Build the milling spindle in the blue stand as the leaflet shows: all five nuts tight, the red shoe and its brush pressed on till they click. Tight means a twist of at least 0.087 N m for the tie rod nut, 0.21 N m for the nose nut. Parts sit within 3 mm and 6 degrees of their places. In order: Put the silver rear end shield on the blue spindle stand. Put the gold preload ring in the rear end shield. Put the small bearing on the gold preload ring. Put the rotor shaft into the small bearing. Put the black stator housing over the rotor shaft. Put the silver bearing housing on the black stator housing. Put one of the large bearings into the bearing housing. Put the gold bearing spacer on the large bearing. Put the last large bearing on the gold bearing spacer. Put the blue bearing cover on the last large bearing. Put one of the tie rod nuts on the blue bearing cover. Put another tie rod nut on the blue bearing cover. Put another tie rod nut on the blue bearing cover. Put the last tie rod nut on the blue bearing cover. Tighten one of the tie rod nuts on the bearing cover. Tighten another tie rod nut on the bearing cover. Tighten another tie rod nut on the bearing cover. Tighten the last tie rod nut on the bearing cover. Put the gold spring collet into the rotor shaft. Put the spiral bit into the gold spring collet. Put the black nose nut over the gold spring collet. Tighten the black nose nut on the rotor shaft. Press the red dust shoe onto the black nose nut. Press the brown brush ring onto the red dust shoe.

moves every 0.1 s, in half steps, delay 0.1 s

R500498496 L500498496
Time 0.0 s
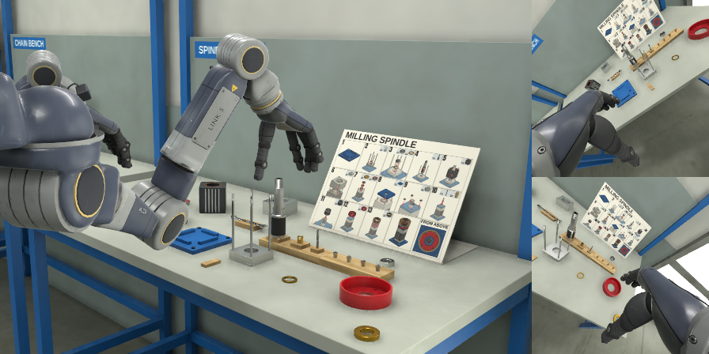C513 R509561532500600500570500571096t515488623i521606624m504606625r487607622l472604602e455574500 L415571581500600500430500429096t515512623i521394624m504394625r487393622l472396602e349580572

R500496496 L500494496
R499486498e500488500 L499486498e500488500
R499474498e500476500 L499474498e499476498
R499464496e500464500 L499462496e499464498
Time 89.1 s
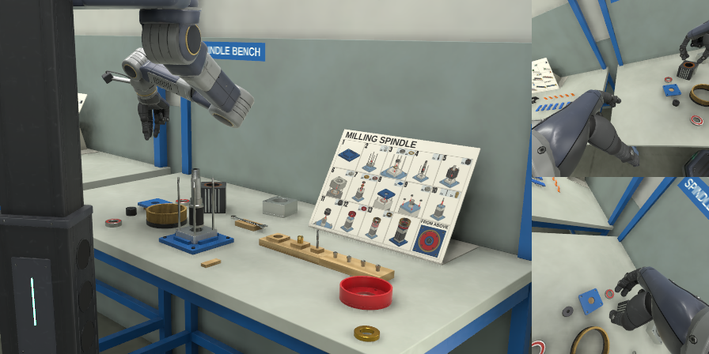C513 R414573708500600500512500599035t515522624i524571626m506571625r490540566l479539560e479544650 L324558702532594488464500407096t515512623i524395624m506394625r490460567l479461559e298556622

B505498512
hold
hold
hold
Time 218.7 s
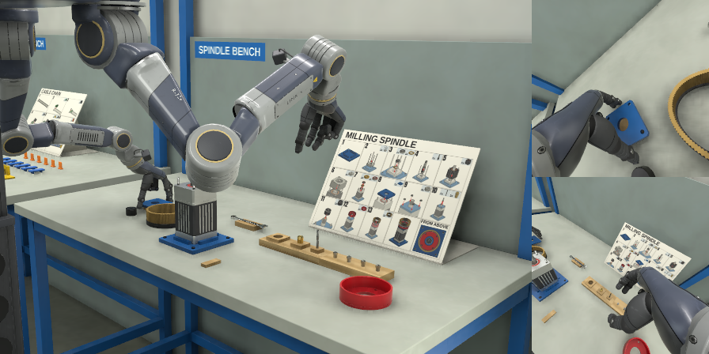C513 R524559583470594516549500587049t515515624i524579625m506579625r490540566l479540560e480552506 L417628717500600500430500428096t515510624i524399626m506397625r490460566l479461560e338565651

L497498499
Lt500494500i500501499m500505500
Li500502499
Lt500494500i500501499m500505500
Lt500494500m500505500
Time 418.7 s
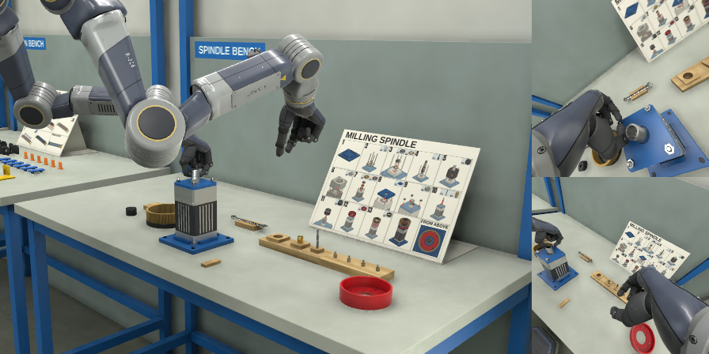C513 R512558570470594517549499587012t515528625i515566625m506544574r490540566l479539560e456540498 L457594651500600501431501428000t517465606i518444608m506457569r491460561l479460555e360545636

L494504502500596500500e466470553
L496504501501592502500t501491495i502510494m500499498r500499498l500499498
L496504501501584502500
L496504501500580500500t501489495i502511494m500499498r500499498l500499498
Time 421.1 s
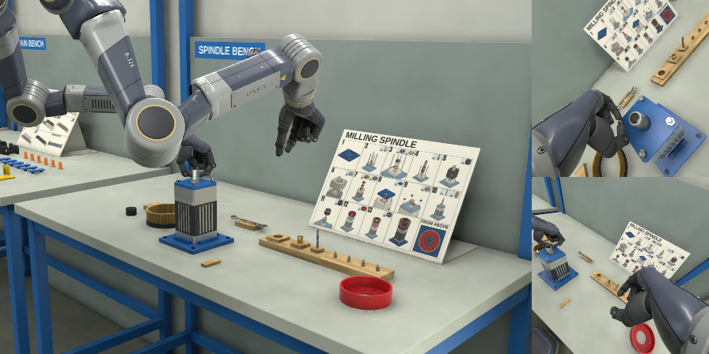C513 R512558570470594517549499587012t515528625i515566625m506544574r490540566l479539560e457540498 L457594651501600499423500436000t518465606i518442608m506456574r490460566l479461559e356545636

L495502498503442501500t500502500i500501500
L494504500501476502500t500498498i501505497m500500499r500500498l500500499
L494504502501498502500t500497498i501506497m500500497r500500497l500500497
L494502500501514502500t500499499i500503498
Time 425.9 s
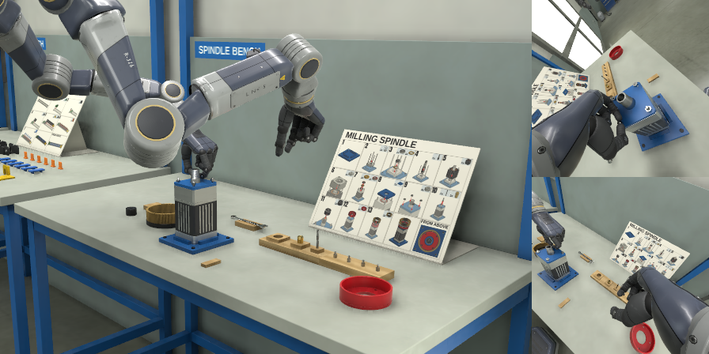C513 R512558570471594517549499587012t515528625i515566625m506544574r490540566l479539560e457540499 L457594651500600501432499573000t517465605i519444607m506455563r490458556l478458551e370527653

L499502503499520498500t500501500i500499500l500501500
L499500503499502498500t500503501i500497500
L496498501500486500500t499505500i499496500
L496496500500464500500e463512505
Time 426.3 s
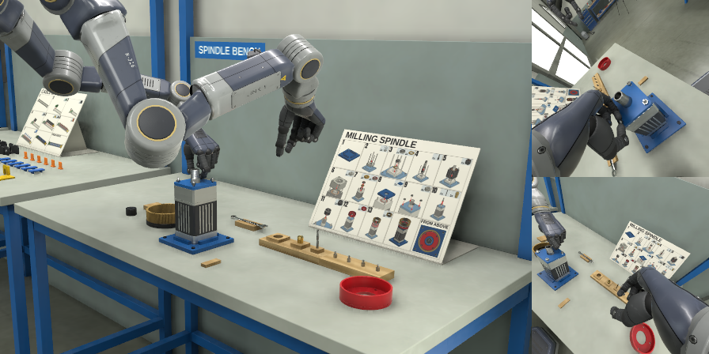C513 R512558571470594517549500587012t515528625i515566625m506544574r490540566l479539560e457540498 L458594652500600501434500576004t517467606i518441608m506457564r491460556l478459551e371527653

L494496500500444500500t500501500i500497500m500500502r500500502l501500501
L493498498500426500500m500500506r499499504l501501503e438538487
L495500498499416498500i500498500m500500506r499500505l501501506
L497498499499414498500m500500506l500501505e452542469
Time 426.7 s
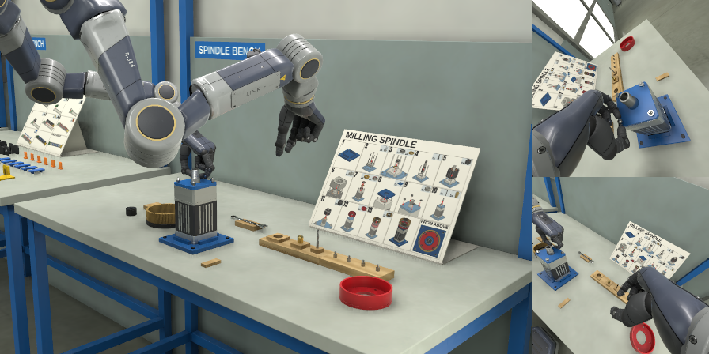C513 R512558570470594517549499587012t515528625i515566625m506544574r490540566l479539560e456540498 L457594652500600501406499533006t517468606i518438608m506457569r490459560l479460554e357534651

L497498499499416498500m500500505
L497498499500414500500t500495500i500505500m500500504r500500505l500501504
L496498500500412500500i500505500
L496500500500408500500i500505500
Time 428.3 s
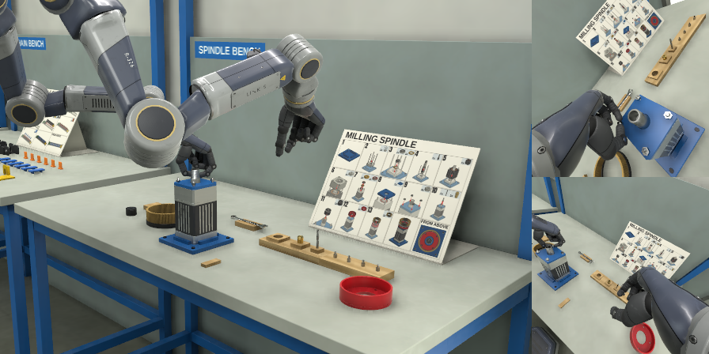C513 R512558570470594517549499587012t515528625i515566625m506544574r490540566l479539560e456540498 L457594651501600501404501471000t516465606i519444608m506457567r490460560l479460554e354544639

L496504501499586503500t504488494m500500497r500499498l500499498
L496504501501586502500
L497504503500586500500
L497504503500590500500m500499499r500499499l500499499
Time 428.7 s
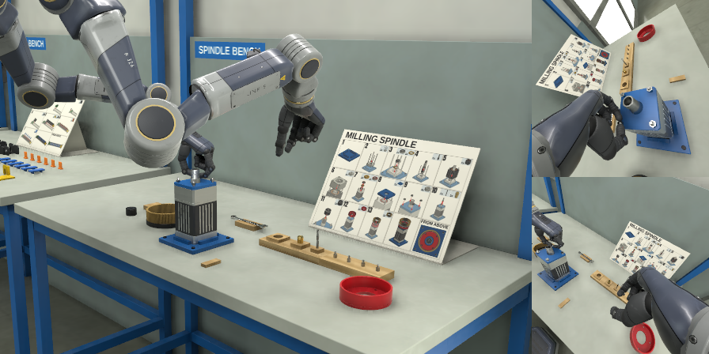C513 R512558570470594517549499587012t515528625i515566625m506544574r490540566l479539560e457540499 L457594651500600501409499541000t517465606i519444608m506457564r490459557l478459552e359533652

L498504501500592500500t502490495i501510495
L498502501497566499500t501496498i500504498
L498502501497532499500t499500500i500499500m500501501r500501501l500501501
L498500501t499502500i500498500
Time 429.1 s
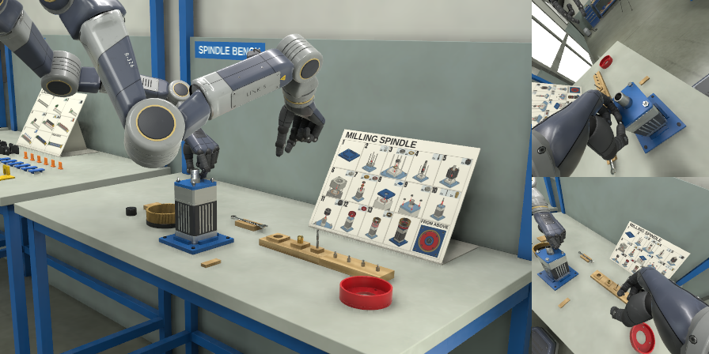C513 R512558570470594517549499587012t515528625i515566625m506544574r490540566l479539560e457540499 L458594651500600500437500578000t517465606i519444607m506456563r490458557l478459551e372526653

L496498501499496498500t499504501i500497500
L496496501499474498500t500505501i500496500
L496498500500452500500t500502500
L494498500500434500500t501500500i500497500m500500503r500500502l501500502
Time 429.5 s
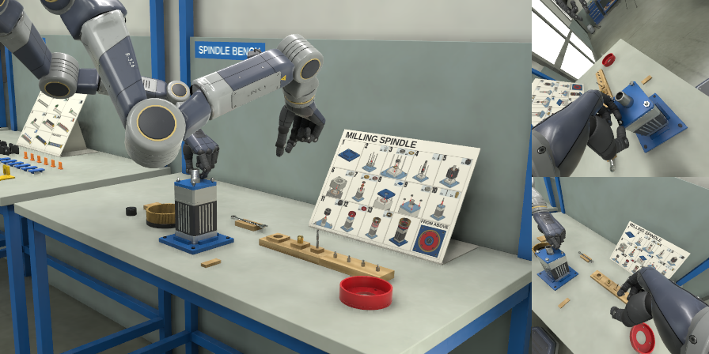C513 R512558571470594517549500587012t515528625i515566625m506544574r490540566l479539560e456540498 L458594652500600500424500565006t516469606i519440607m506457564r490459558l478460552e366530653

L494498500500420500500i499498500m500500506r500502503l500500503
L496498500500414500500m500500506r500501506l500501503e446542469
L497498497499414498500m500499506l500500502
L497498499499414498500t500497500i500503500m500499505r499499505l501501505
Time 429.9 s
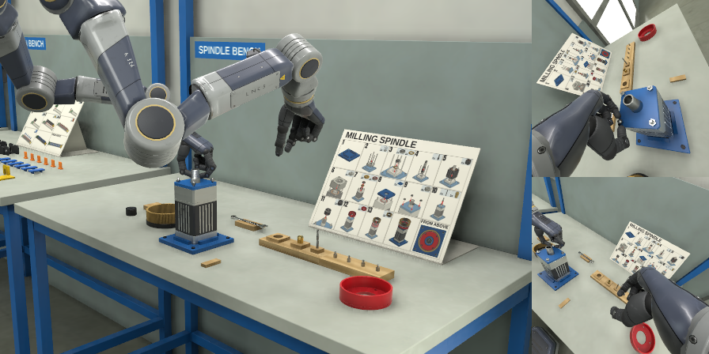C513 R512558570470594517549499587012t515528625i515566625m506544574r490540566l479539560e456540498 L457594652500600500400500509006t517468606i518438608m506457571r491461563l478460556e354539647

L497498499500410500500t500495500i500505500
L497500499500406500500
L496502500500402500500i500505500r500500501
L495504498501398502500i500505500e549510465
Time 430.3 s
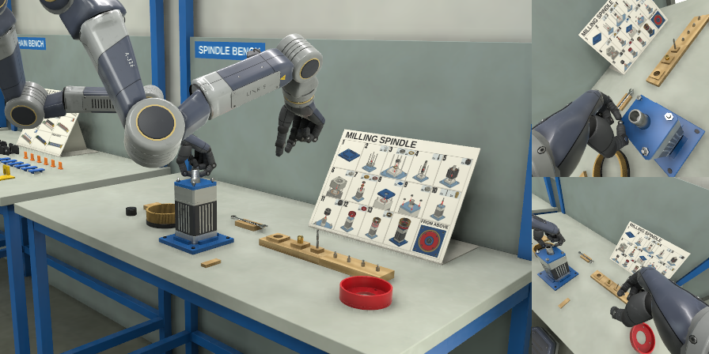C513 R512558570470594517549499587012t515528625i515566625m506544574r490540566l479539560e457540499 L457594651501600499418500443000t517464606i518442608m506456574r490460566l479461560e355546635

L495504498503422501500t500503500i500501500
L496504500503462501500t501498497i501505496m500500498r500500498l500500498
Lt502492495i502509494m500500497r500500497
Lt502490494i503511493m500500497l501500497
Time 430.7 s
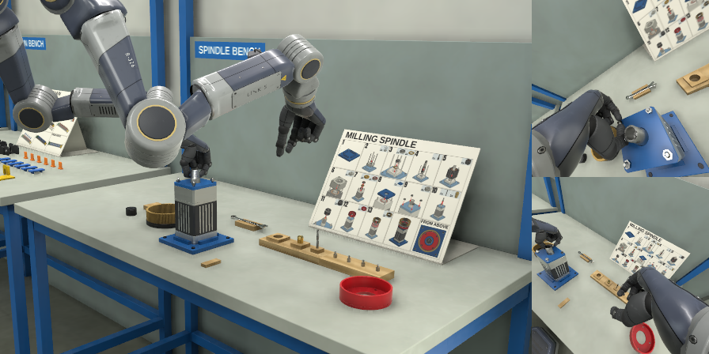C513 R512558570470594517549500587012t515528625i515566625m506544574r490540566l479539560e457540499 L457594651501600500443501418000t517465605i519443607m506456572r490460565l479461558e361546632

Li502511494m500500497r500500497l501499497
L495502498501526502500t501488494i500512493m500500497r500500497
L497502499501566502500t502489495m500500497r500500497l501500498
L496502501498590501500i500512493m500500497r500500497l500500498e456492531
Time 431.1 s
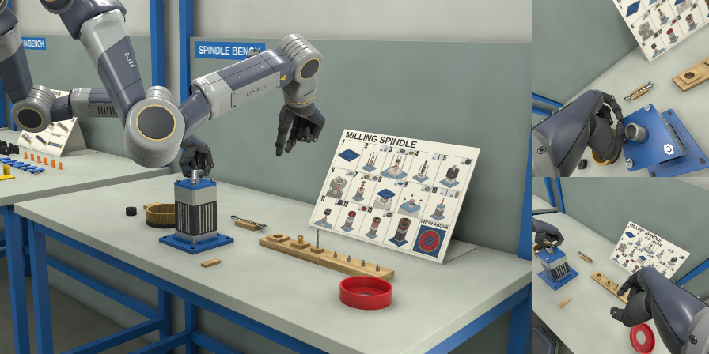C513 R512558570470594517549499587012t515528625i515566625m506544574r490540566l479539560e456540498 L457594651500600501432501427000t517464605i523444608m506456569r490460562l479460556e360547632

L498502501500596500500t503489495m500500497l500500498
L498502501500592500500m500500497r500499497l500500498
L497504503500588500500
L497504503500586500500t504489494m500500497r500499498l500499498
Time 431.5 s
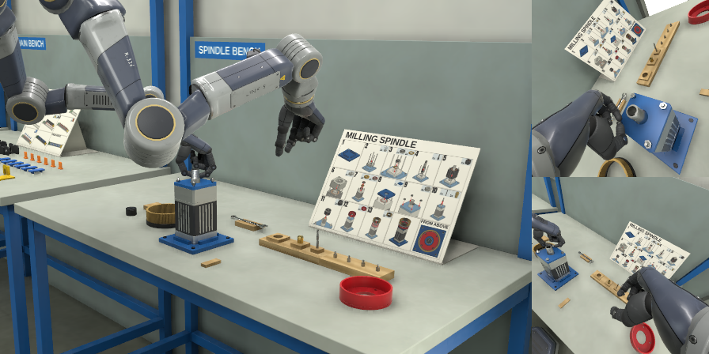C513 R512558570470594517549499587012t515528625i515566625m506544574r490540566l479539560e457540498 L457594651500600500400500495000t517464606i518443608m506456565r490459558l479460553e354541644

L497504503500586500500
L498504505500586500500
L498504505500590500500m500499499r500499499l500499499
L499502503500592500500t501491496i502510495
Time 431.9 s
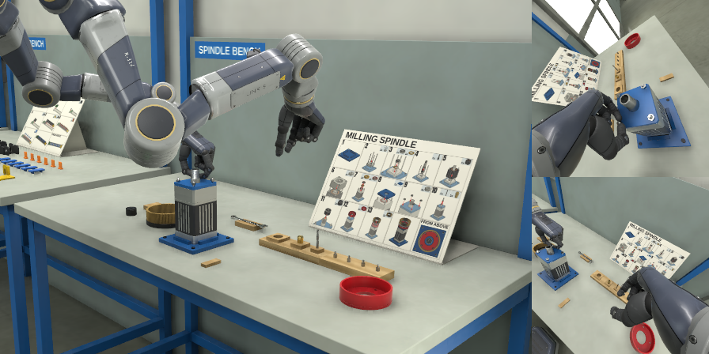C513 R512558570471594517549499587012t515528625i515566625m506544574r490540566l479539560e457540499 L457594651499600501418499557000t519465605i519444608m506456563r490459557l478459551e364531652

L499502503497566499500t500496498i501504498
L499500503497530499500t500501500i500499500m500501501r500501501l500501501
L499498503499506498500t499502500i499498500
L499496503499494498500t499504500i499496500
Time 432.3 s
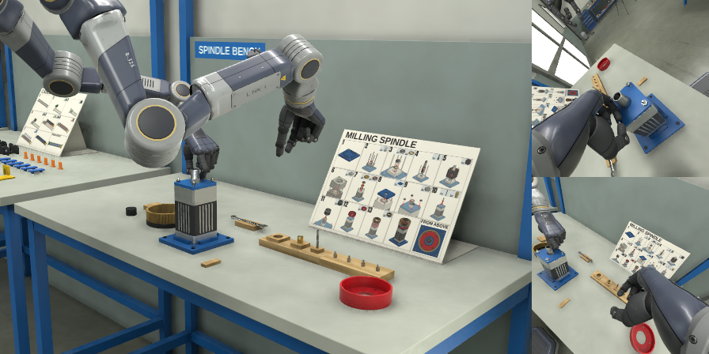C513 R512558570470594517549499587012t515528625i515566625m506544574r490540566l479539560e457540499 L457594651500600500438500579000t519465605i519443608m506456563r490459557l478459551e372527652

L496496501500472500500t499504500i499496500
L496496500500450500500t500502500i500496500e448520504
L493498498500430500500t500500501i500497500m500500505r500500503l501501502
L493498498500418500500t500500501m500500506r500501504l501501505e436548473
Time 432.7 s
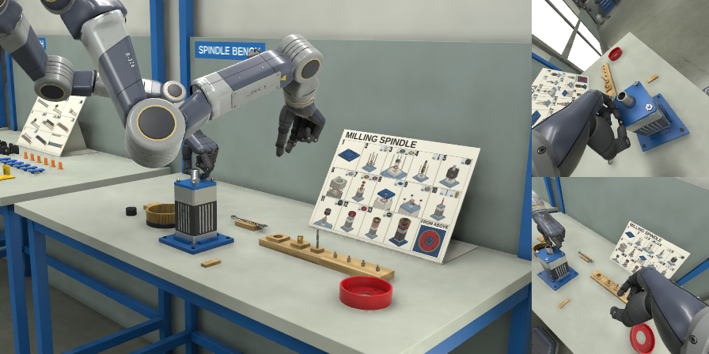C513 R512558570470594517549499587012t515528625i515566625m506544574r490540566l479539560e456540498 L457594652500600500415499553006t518468605i518438608m506456564r490460558l478460552e362531653

L496498500500412500500m500500506
L496498500500410500500m500500506r500500505
L497498499501412497500t499495500i500505500m500500505r500500505l500500504
L497498499501412497500l500500503
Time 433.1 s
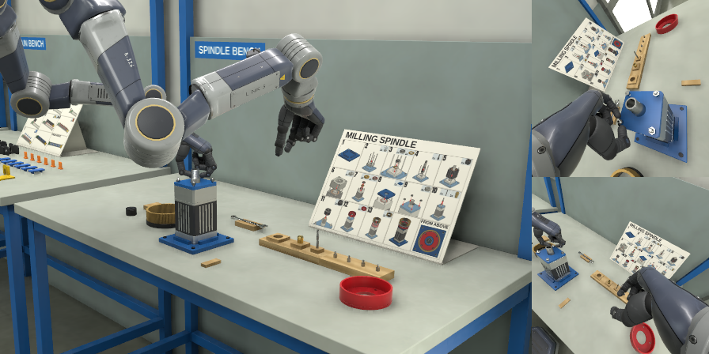C513 R512558570470594517549499587012t515528625i515566625m506544574r490540566l479539560e457540498 L457594652500600500401500489006t518468606i518438608m507457573r490460564l479461558e353542643

L497500499500408500500i500505500
L495502498501402502500i501505500
L495502498501402502500t500501500i500505500
L496502500500432500500t501502499i501502498
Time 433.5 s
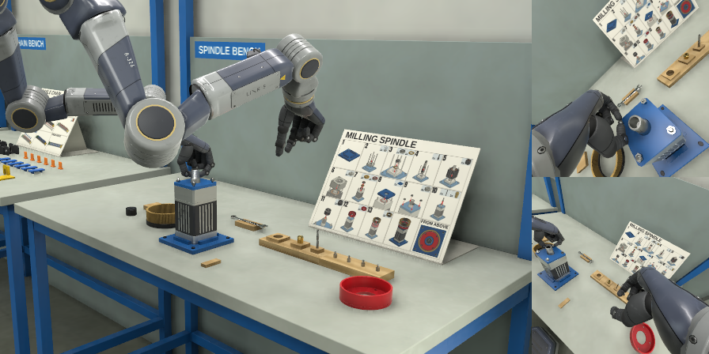C513 R512558570470594517549499587012t515528625i515566625m506544574r490540566l479539560e457540498 L457594651501600500431500427000t517464607i518443609m507457574r490460566l479461560e359547632

L496506500501468502500t501497497i501506495m500500498r500499498l500500498
L493506498501492502500t501491495i502510493m500500497r500500497l501500497
L493502498501508502500t501489495i502511494m500500497
L495502498501528502500i502512494m500500497r500500497l501499497e485498510
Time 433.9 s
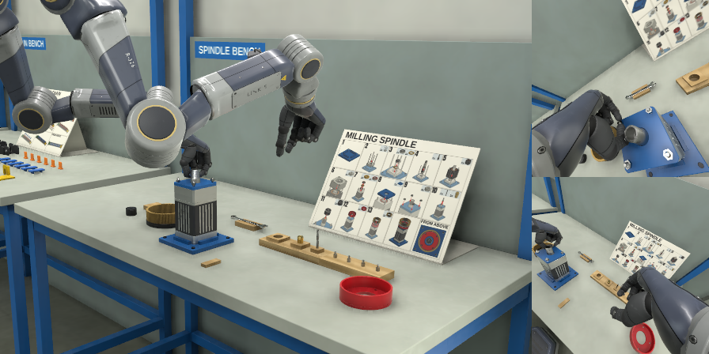C513 R512558571470594517549499587012t515528625i515566625m506544574r490540566l479539560e457540499 L457594651501600500441501419000t518465606i519443607m507456572r490460564l479461557e361547631

L496504500501550502500t501489494m500500497r500500497
L496504500501572502500m500500497l500500498
L497504499500588500500t503489494m500500497r500500497l500500498e468484540
L497504499500594500500
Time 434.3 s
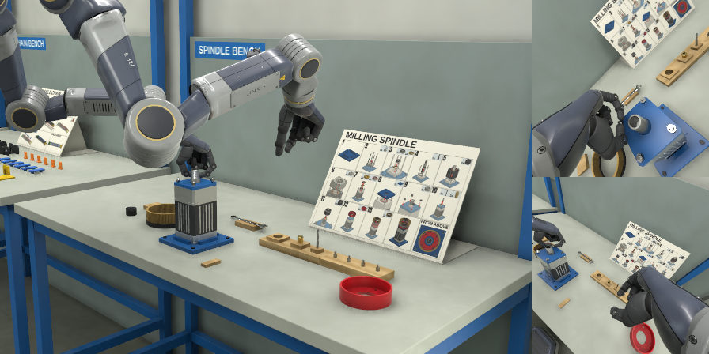C513 R512558570470594517549499587012t515528625i515566625m506544574r490540566l479539560e456540499 L457594652500600501413500450000t516464605i524445607m507456568r491460561l479460555e356547634

L497504499500592500500m500500497r500500497l500499498
L497504499501588502500
L497504499501588502500t504489494m500500497r499499498l500499498
L497504499499590503500
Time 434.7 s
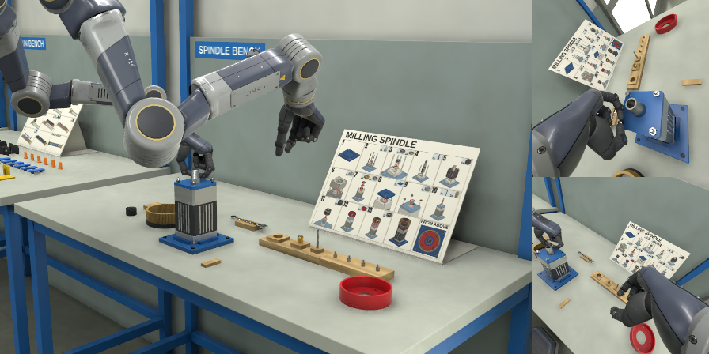C513 R512558570471594517549499587012t515528625i515566625m506544574r490540566l479539560e456540499 L457594652500600501403500523000t516464605i524445607m507456565r490460558l479459552e356536649

L497504499498594501500
L497504499499596498500t504491495i497511493m500499499r500499499l500499499
L497502499499570498500t501496498i497506496l500499500
L498502501499534498500t499500500i501500500m500500501r500500501l500500501
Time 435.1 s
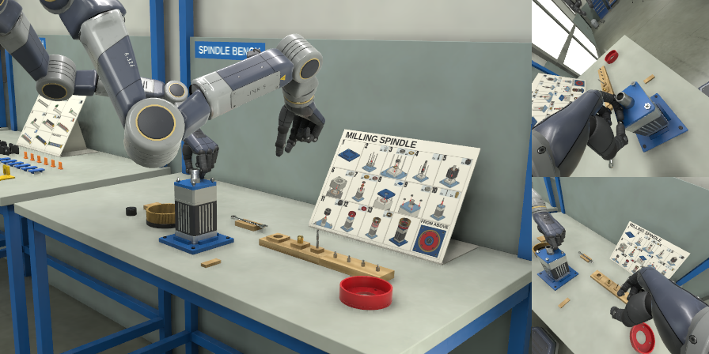C513 R512558570471594517549499587012t515528625i515566625m506544574r490540566l479539560e456540498 L458594651500600501435500576000t517465605i520444608m507456563r490459556l478458551e371528652

L498500501t499501500i505499500m500501501r500501501l500501501
L496498501500496500500t499503501i503497500
L496496500500474500500t500505501i502496500
L493496498500452500500t500502500i500495500m500500502r500500502l501500501
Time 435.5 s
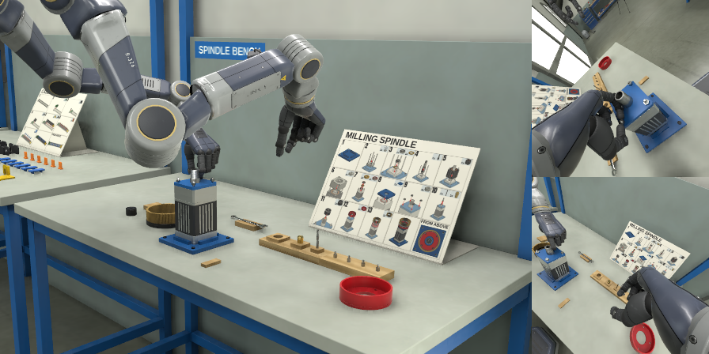C513 R512558571470594517549500587012t515528625i515566625m506544574r490540566l479539560e456540498 L458594652500600501432499573003t516467606i525442607m507456564r490460558l478459552e370529652

L493498498500432500500t501501500i498495501m500500506l500500502
L494500500500416500500i496497500m500500506r500499505l501503503e436548473
L494498500499410498500i496499500m500500506r500500504l501502504
L497498499499410498500i496500500m500500505
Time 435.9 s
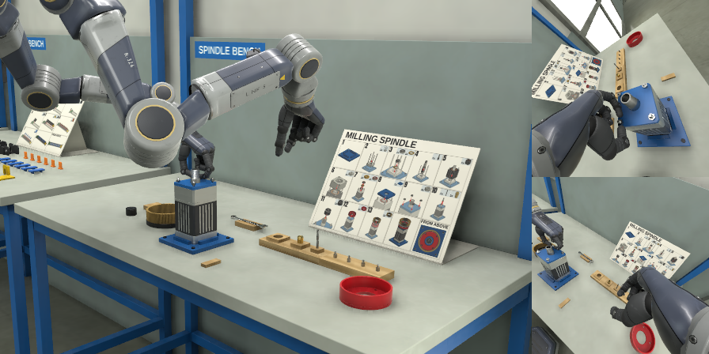C513 R512558570471594517549499587012t515528625i515566625m506544574r490540566l479539560e456540498 L457594652499600500405499531006t517468606i522438608m507457570r490459561l478461555e359535649

L499498498499410498500t500495500i497504500r500500504l500500504
L497498499500408500500i498505500
L496498500500408500500i499505500e516536434
L496502500502404499500i500505500r500500501
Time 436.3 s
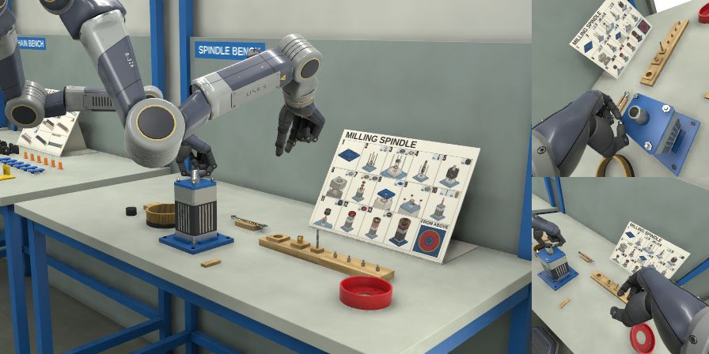C513 R512558571470594517549499587012t515528625i515566625m506544574r490540566l479539560e457540498 L457594651501600499410500456000t517465606i518442608m507457574r490459566l479461559e354547635

L495506498501400502500t501503500i501505500
L495506498501428502500t501500499i501503498
L496506500503468501500t501496497i501506496m500500498r500500498l500499498
L493504498t500496498i500504497m500500497r500500497l501500497
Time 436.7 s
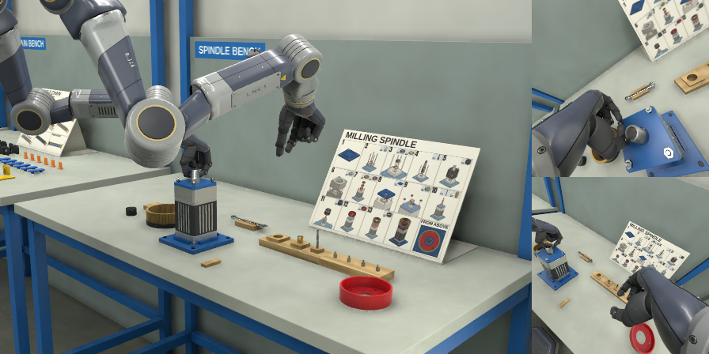C513 R512558570470594517549499587012t515528625i515566625m506544574r490540566l479539560e457540499 L457594651501600500442501419000t518465606i519444608m507457574r490460566l479461559e361548629

Lt500495498i501506498m500500497l501500497
L493502498499502503500t500494497i501506497m500500497r500500497l501500498
L493504498499530503500i501507497m500500497r500500497l500499498
L496504500499568503500t500493496i501508496m500500497
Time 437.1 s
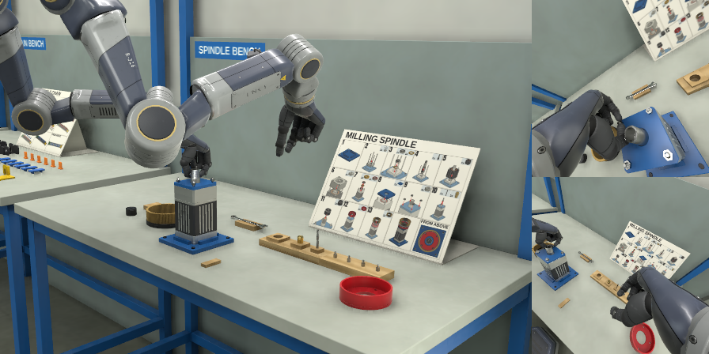C513 R512558570470594517549499587012t515528625i515566625m506544574r490540566l479539560e456540498 L457594651501600500436501423000t518465606i519444608m507457569r490460562l479461556e360548629

L496504500501590502500m500500497r500499498l500499498
L496504500501598502500t501492496i502509496r500499498
L496504500501598502500t501491495i502509495m500499498l500499498
L496504501500594500500i502510495r499499498
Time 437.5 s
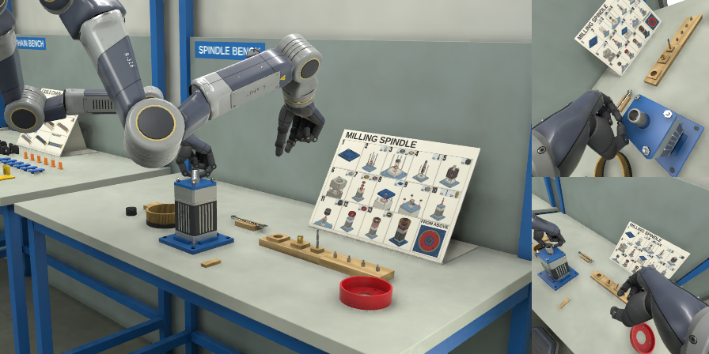C513 R512558570470594517549499587012t515528625i515566625m506544574r490540566l479539560e456540498 L457594651500600501404500473000t518465606i519444608m507457567r490459560l479460554e355547634

L496506501500594500500t501490494m500499498
L496506501501594502500t501489494i502511494r500499498l500500499
L496504501500574500500t500494497i501506497r500500499
L497502503497542499500t500500501i501500500m500500501r500501501l500500501
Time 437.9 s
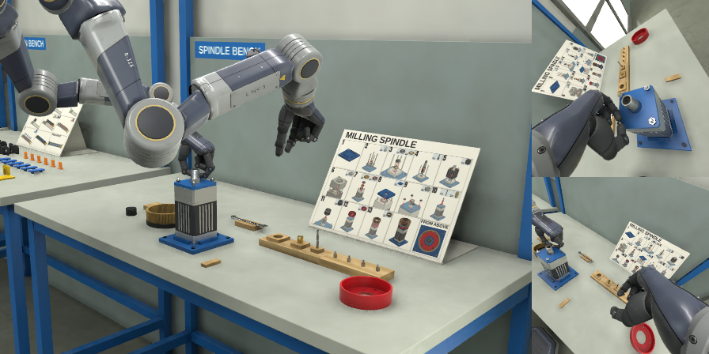C513 R512558570471594517549499587012t515528625i515566625m506544574r490540566l479539560e457540498 L458594651500600501410500544000t518465606i519444607m507455564r490458558l478459552e360537647

Lt500501500i500498500l500500501
L497498503500500500500t500503501i500497500r500500501
L496496501500482500500t500505500i500496500
L496496500500460500500t500503500i500496500
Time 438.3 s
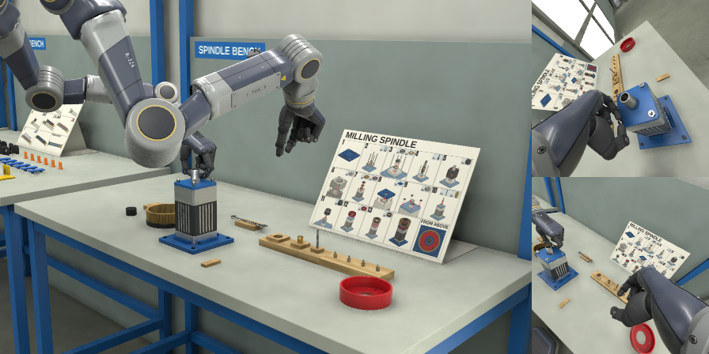C513 R512558571470594517549500587012t515528625i515566625m506544574r490540566l479539560e457540498 L458594652500600500410500544004t518468606i519441607m507455566r490459559l478459553e360537648

L493498498500438500500i499496501m500501504r500501503l500500502
L495498498500424500500m500500506r500501505l500500503e467530468
L497498497499414498500t499495500i499504500m499501508r500501507l501502506
L497498499499410498500i500505500
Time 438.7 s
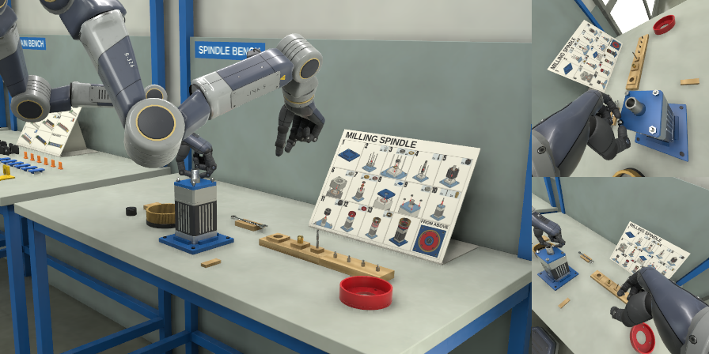C513 R512558570471594517549499587012t515528625i515566625m506544574r490540566l479539560e456540498 L457594652500600500400500492006t518468606i518438608m507456571r490460564l478460556e354544640

L497498499500408500500i500505500
L497500499500406500500t500498500i501505500e530524442
L495500498502402499500t500498500i500505500
L495502498503426501500i500503499
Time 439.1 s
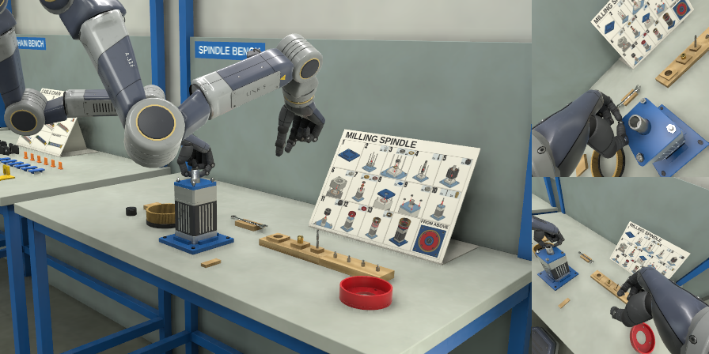C513 R512558570470594517549499587012t515528625i515566625m506544574r490540566l479539560e457540499 L457594651501600500430501429000t517464606i518443609m506457574r490460566l479461559e358549628

L495506498501462502500t501500499i501504497r500500499
L494506500501490502500t501495496i502508494m500500497r500500497l500500498
L494506500501504502500t502490493i503512492l501500497
L495504498501524502500t501490494i502512493m500500497r500500497
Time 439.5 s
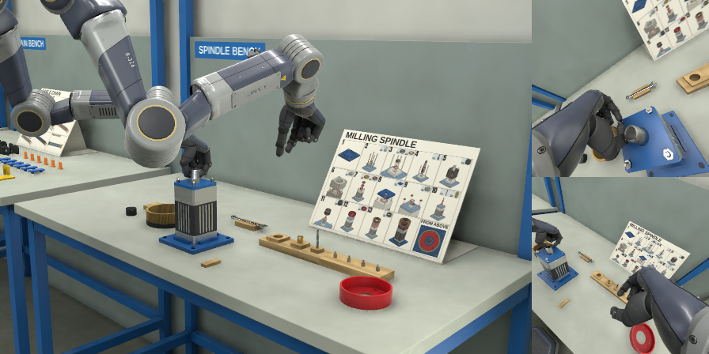C513 R512558571470594517549499587012t515528625i515566625m506544574r490540566l479539560e456540499 L457594652501600501441501419000t518464605i518444608m506457572r490460564l479461558e361549628

L495504498499546503500t501489494i503513493m500500497r500500497l501499497
L497504499498570501500m500500497r500500497
L497504499500588500500m500500497r500500497l500500498
L497504499500594500500m500500497r500500497l500500498e480480548
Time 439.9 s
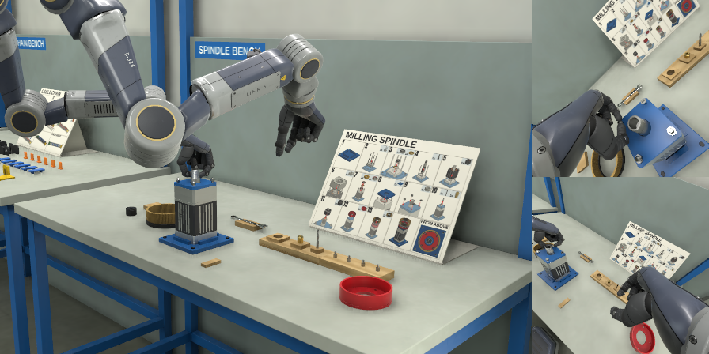C513 R512558570470594517549499587012t515528625i515566625m506544574r490540566l479539560e456540499 L457594652500600500415500448000t519465605i518444608m506457569r490460561l479460555e357549629

L497504499500594500500
L497504499501594502500m500500497r500499497l500499498
L497506499501596502500
L497504499500592500500t499491496i502509495
